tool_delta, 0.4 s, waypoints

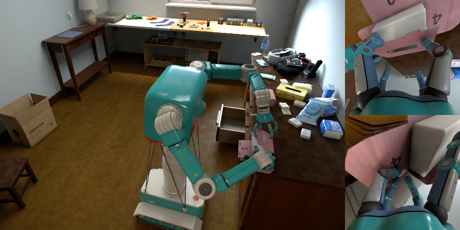R 506 906 840, 48 68 55, 76 -63 12, 13, tips 0 -11 122, 99 0 106, 0 16 123, -17 0 123. L 510 797 958, 24 94 -23, -13 26 96, 95, tips 0 55 124, 55 0 123, 0 -54 123, -54 0 123. Base. Camera 924, 0 58 82, 100 0 0

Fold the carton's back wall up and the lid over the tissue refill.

R507488501509496460522t500477505i502500498m500499500r500500500 L515509534483496503501t500501499i497500500m500500500r500500500 B500500500
